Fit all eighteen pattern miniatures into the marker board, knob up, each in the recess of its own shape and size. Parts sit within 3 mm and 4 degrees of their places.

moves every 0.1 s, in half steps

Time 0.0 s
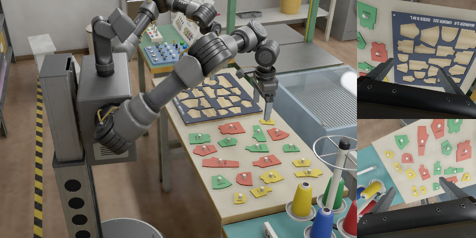C532 R572688563500600500485500599110e522616523 L534709680500600500485500599110e479628707

hold
R500496500 L500496500
R500486500e500486500 L500486500e500486500
R500472500e501472498 L500472500e500472500
R498458499e501458498 L498458499e500458500
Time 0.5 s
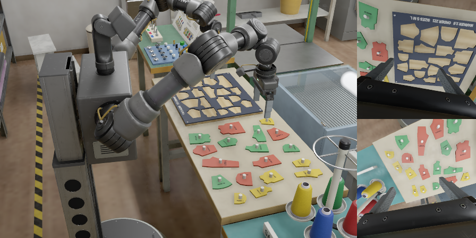C532 R573685563500600500485500599110e522614523 L534706681500600500485500599110e479625706

R498448499e497452501 L498448499e498452499
R500442500e494448505 L498442499e499448497
R500446500e497450503 L500446500e499450497
R500454500e500454500 L500452500e500454500
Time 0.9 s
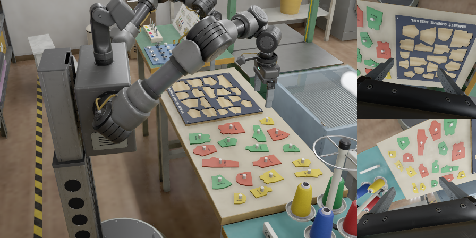C532 R572675563500600500485500599110e521604524 L534696680500600500485500599110e479615706

R500454500e500454500 L500452500e500454500
R501454498e500454500 L501454498e500454500
R501452498e500454500 L500454500e500454500
R498456499e500456500 L500456500e502456501
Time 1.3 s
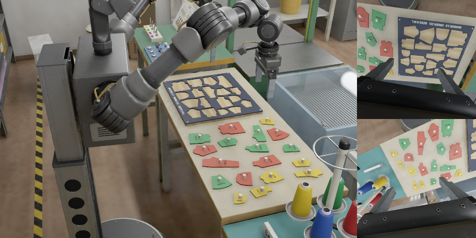C532 R573665563500600500485500599110e521595524 L534687680500600500485500599110e479606706

R500458500e503456499 L500458500e500456500
R500456500e500456500 L500456500e500454500
R500454500e500456500 L500454500e500454500
R500454500e500454500 L500454500e500456500
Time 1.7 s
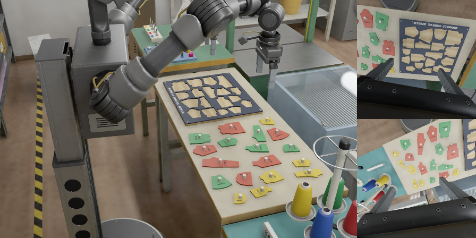C532 R573656563500600500485500599110e522586524 L534678681500600500485500599110e479597706

R498460499e503458497 L500460500e501458503
R498472499e506464494 L500472500e503466503
L500486500
hold
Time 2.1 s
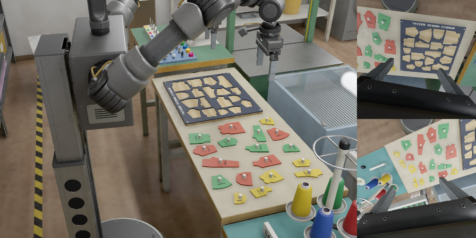C532 R572651563500600500485500599110e522579523 L534672681500600500485500599110e479590707

hold
hold
hold
R492498491
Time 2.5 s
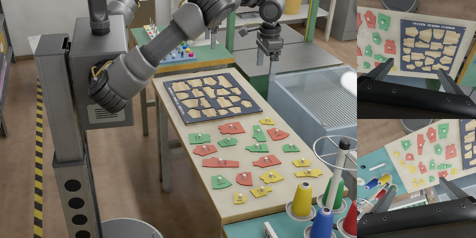C532 R572651563500600500485500599110e522579523 L534672681500600500485500599110e479591707

R486498479500502500500
R473498458500504500500
R462500440500506500500
R451500424500506500500
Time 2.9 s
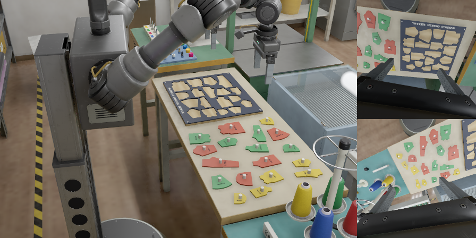C532 R569651558500600500487500599110e522577512 L534672681500600500485500599110e479591707

R444498413500506500500e474484391
R439498407500508500500e458476393
R438498409499508502500e452480399
R438498409499508502500e453490401
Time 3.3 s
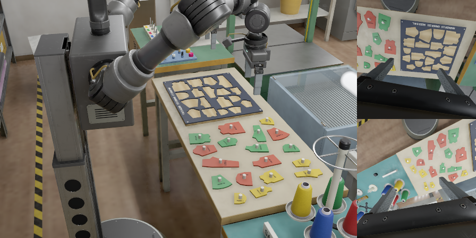C532 R558651541501600500492500600110e515574491 L534672680500600500485500599110e479591707

R440500412499508502500e455500402
R446500418500508500500e458504413
R453500429e460506427
R466500449499504502500
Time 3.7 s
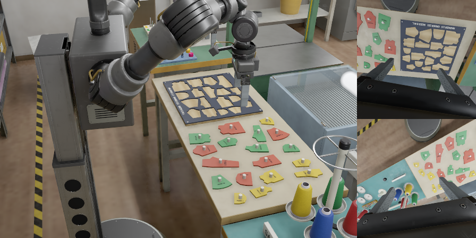C532 R546651522501600500497500600110e506574473 L534672680500600500485500599110e479591707

R479500468
R490498486
hold
L500500500
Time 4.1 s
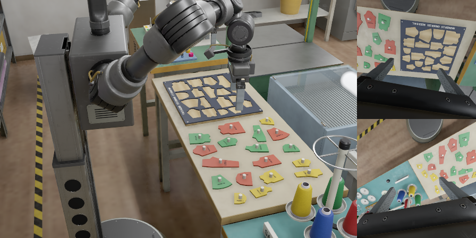C532 R543651518500600500498500600110e504575469 L534672681500600500485500599110e479591707

hold
hold
L501500498500502500500
R500500500 L502506492502510501500
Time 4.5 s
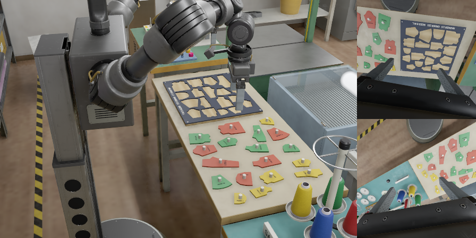C532 R543651518500600500498500600110e504575469 L534672680500600500485500599110e479591707

L506516481504526501500
L509528465508546502500
L511538447510564503500e549514469
L512550430509582505500e560522462
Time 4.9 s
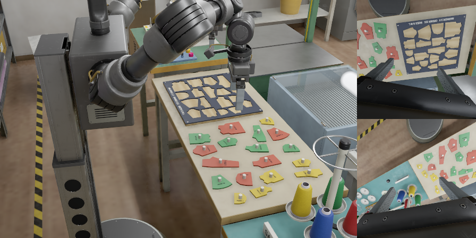C532 R543651518500600500498500600110e504575469 L535676676499600504507496600110e486592702

L511562413508598507500e569530453
L504570401508608507500e575536442
L496578387506618508500e577544436
L485580380501622509500e575552434
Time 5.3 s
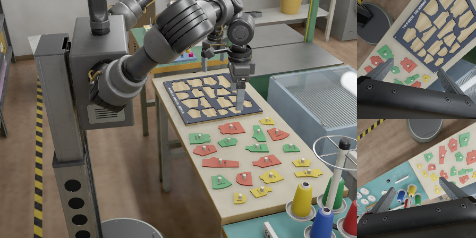C532 R543651518500600500498500600110e504575469 L537690655500599511576493564110e500599691

L475580373496624511500e572558432
L464576373494618511500e565564433
L457570377491610508500e555560431
L453560389490598505500e545556439
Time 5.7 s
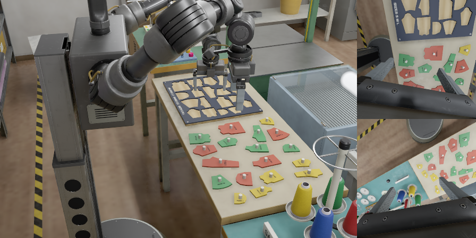C532 R543651518500600500498500600110e504575469 L530706630501600508599500488110e514610677

L453546403488584505500e535552450
L460534422490568505500e526544464
L469524446491548503500e515530471
L481514469496526501500e509518484
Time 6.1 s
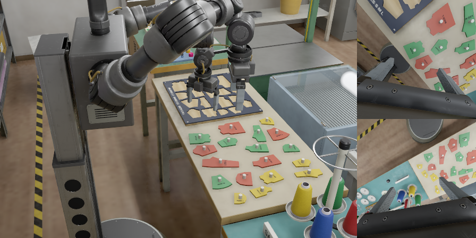C532 R543651518500600500498500600110e504575469 L522714614500600501582501443110e519619668

L492504487498510499500
hold
hold
hold
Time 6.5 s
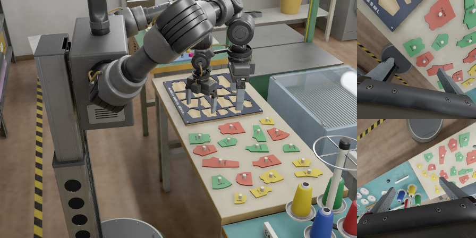C532 R543651518500600500498500600110e504575469 L521714612500600500579500439110e520620667

B500500494
B500500480
R499500497 B500500461
L499500496 B500500447
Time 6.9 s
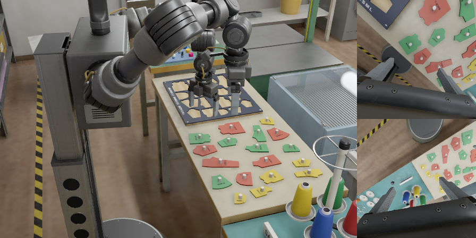C532 R538650509500600499506501600110e497575465 L524714605500600500574500433110e525620662

B500500443
B500500447
B500500458
B500500476
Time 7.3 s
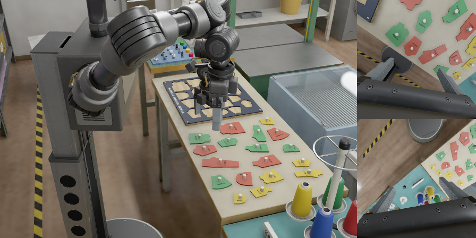C532 R527651493500600500520500598110e479575454 L527714590500600501564500423110e537620644

L501500506 B501500490
R502500506 B503500487
R502500502 B505500473
B508500457
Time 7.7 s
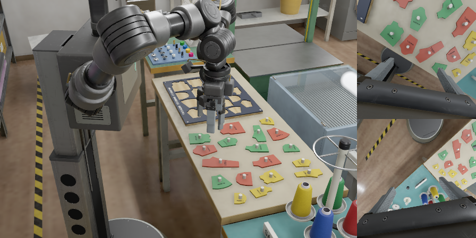C532 R523650487500600499526501596110e474575451 L530714584500600500559500419110e542620638

R498502490 B511499445
B512499436
L500500496 B513499431
R498498502 B514499430
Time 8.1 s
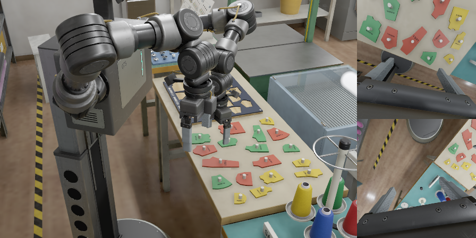C532 R509651467500600500545500589110e455575443 L535714560500600500542500409110e557620614

B513499431
R498500500500502500500 B512499436
R498500501 B511499443
B509499454
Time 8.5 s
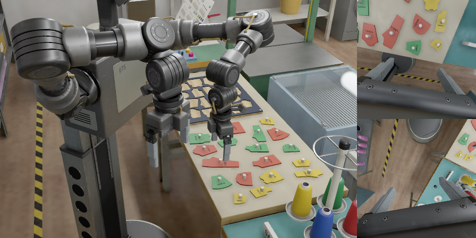C532 R494651453500600500560500580110e433575438 L535714541500600500526500403110e567620585

B506500467
R502498506 B503500482
L501500506
R502498505500498500500 L501500506
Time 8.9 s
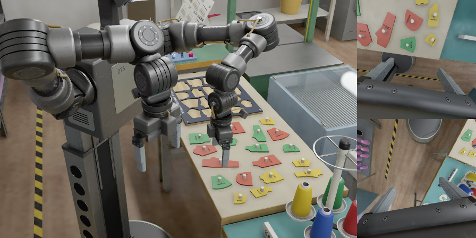C532 R488651449500600500565500576110e426575438 L534714534500600500519500402110e570620576

L502500504
hold
hold
hold
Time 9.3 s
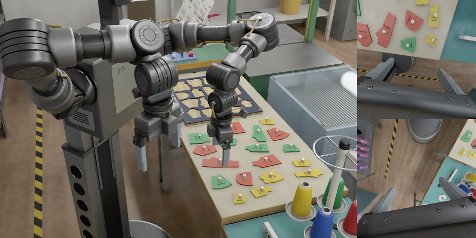C532 R488651449500600500565500576110e427575438 L534714534500600500519500402110e570620576

hold
hold
E507501
E529505
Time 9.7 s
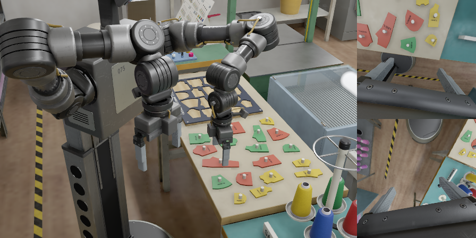C532 R488651449500600500565500576110e427575438 L535714534500600500519500402110e570620576

E561511
E593517
E613521
E615521
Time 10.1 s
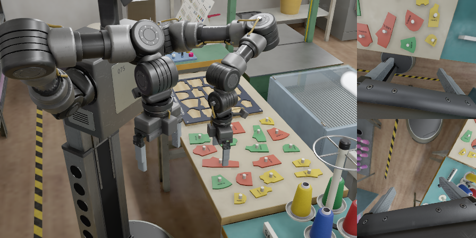C532 R488651449500600500565500576110e427575438 L534714534500600500519500402110e570620576

E599518
E567512
hold
hold
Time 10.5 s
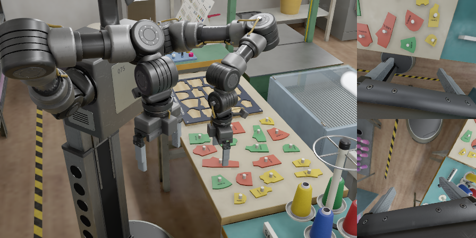C532 R488651449500600500565500576110e427575438 L534714534500600500519500402110e570620576

hold
hold
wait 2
L505508497500500500460
L512520493500500500460
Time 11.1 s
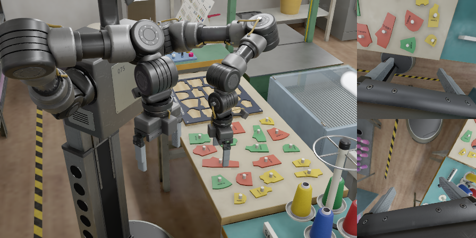C532 R488651449500600500565500576110e427575438 L535715533500600500519500402110e570621576

L525540487500500500460
L537558480500500500460
L550578471500500500460
L556590467500500500460
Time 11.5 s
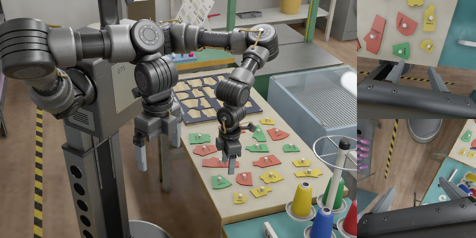C532 R488651449500600500565500576110e427575438 L543728529500600501519501402053e571629575

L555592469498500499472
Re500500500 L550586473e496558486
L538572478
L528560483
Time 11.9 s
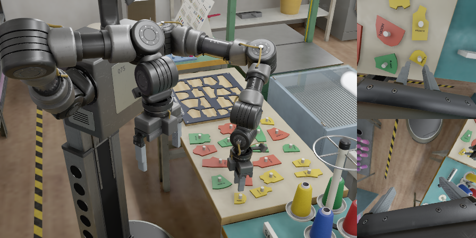C532 R488651449500600500565500576110e427575438 L552744524500600500519500402032e570641573

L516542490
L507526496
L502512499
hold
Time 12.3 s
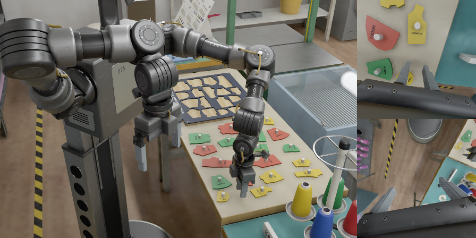C532 R488651449500600500565500576110e427575438 L554749523500600500519500402032e569646572

hold
hold
L500490500
L496482501
L480476503
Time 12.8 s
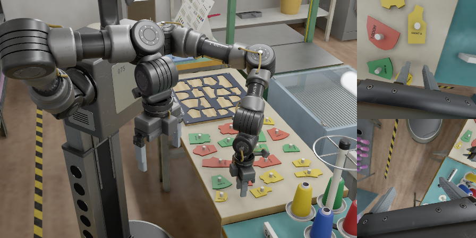C532 R488651449500600500565500576110e427575438 L553747523500600500519500402032e570645572

L460478507
L441486509
L432498511
L438512511
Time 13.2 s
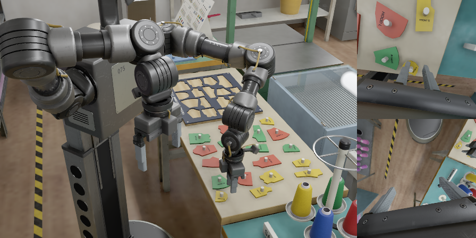C532 R488651449500600500565500576110e427575438 L543745525500600500519500402032e569644570

L454520507502500501500
L472522504
L487516502
L498508501
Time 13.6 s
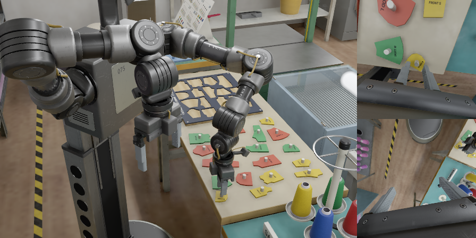C532 R488651449500600500565500576110e427575438 L537748526500600500519500402032e567648568

L500504500
hold
hold
hold
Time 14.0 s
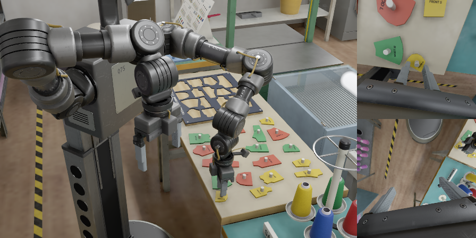C532 R488651449500600500565500576110e427575438 L537749526500600500519500402032e567648568

L502510501e497498495
L502520501e495510494
L502526501e497514497
L498524499e496522499
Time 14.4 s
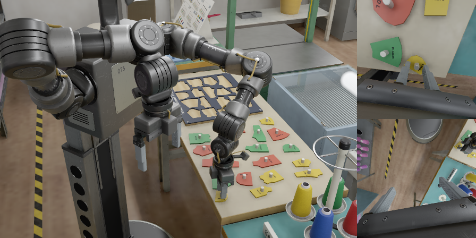C532 R488651449500600500565500576110e427575438 L537753525500600500519500402032e566650567

L500516500e498512499
L500508500500500500468
L499506502
hold
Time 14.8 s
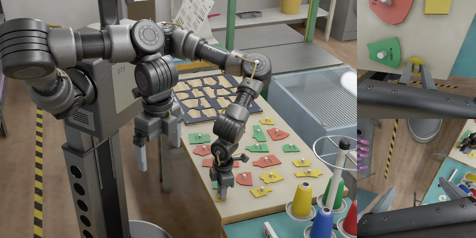C532 R488651449500600500565500576110e427575438 L537755525500600500519500402023e566652567

hold
L500500500
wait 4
L500490500
L501478502
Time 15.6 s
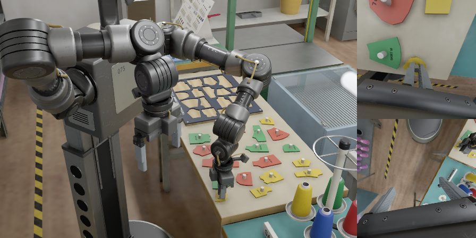C532 R488651449500600500565500576110e427575438 L537754525500600500519500402011e566652567

L505460510
L513446525500498500500
L528448554500494500500
L541462585500492500500
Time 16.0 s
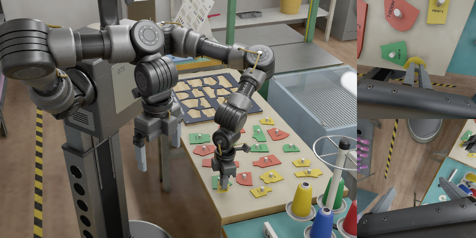C532 R488651449500600500565500576110e427575438 L539745530500600500521500402011e570645573

L548480604500492500500
L548492611500490500500e540482610
L544500611500490500500
L540500610500490500500
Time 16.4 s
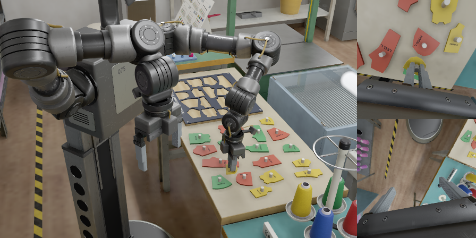C532 R488651449500600500565500576110e426575438 L549743552500600500527500404011e578641595

L536500611500490500500
L533500614502490501500
L530500617502490501500e503490624
L525500618500490500500
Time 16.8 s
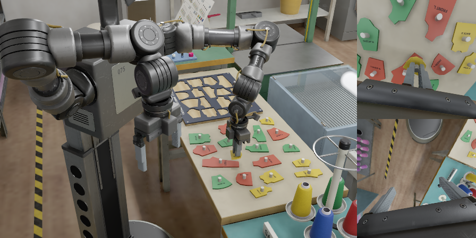C532 R488651449500600500565500576110e426575438 L556743574500600500534500406011e580641620

L519500616500490500500e481508640
L515502617502490501500e470518641
L513500619502490499500
L511500618501490498500
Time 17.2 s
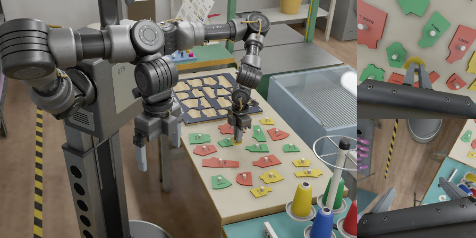C532 R488651449500600500565500576110e426575438 L559743598500600500540500409011e575642648

L505500616500490500500
L500500617500490500500
L496500618500490500500
L494500619500490500500
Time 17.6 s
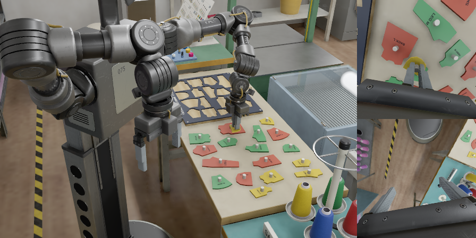C532 R488651449500600500565500576110e426575438 L560743621500600500546500411011e560643674

L489500620500490500500
L485498619502490499500
L481498618502490499500
L478500615500490500500
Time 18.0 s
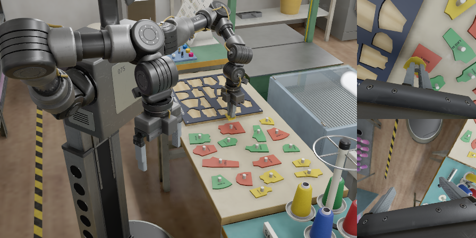C532 R488651449500600500565500576110e426575438 L557743645500600500552500415011e538644695

L477504606500492500500
L477508591500492500500
L481516570
L486520552502496501500
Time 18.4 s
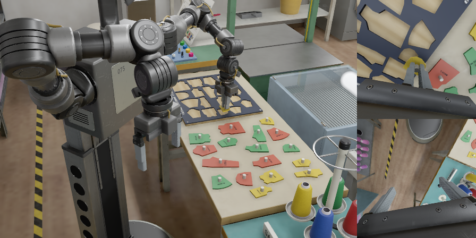C532 R488651449500600500565500576110e427575438 L552744663500600500557500418011e519644704

L493520531
L495518515
L499512504
L500506500
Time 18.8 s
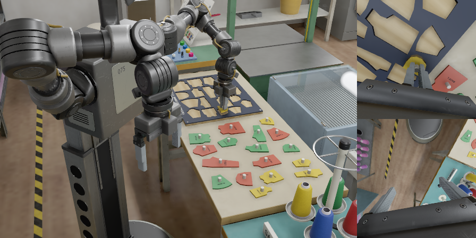C532 R488651449500600500565500576110e426575438 L551748668500600501558501418011e518644705

hold
hold
hold
L500508500498498499500
L498514499
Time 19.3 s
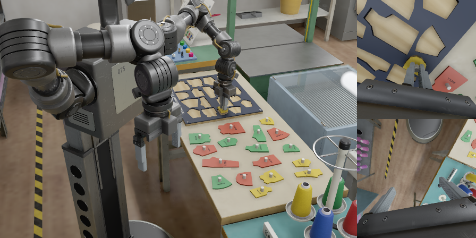C532 R488651449500600500565500576110e426575438 L551749668500600500558500419011e518644705

L498516499
L500512500
L501510498
L500510500
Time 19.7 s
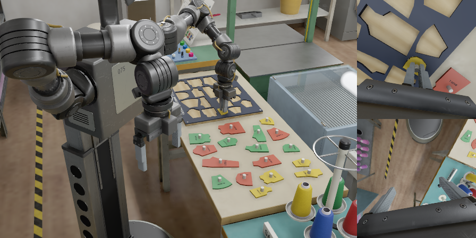C532 R488651449500600500565500576110e426575438 L551752668500600500558500419011e519644704

L500506500
Le507492498
hold
hold
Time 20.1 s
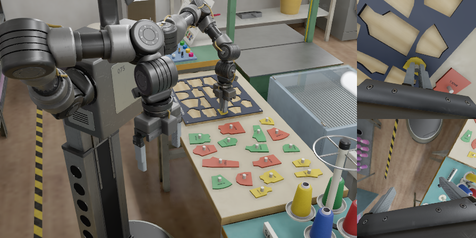C532 R488651449500600500565500576110e427575438 L551752668500600500558500419011e520643704

hold
L500502500500500500521
hold
hold
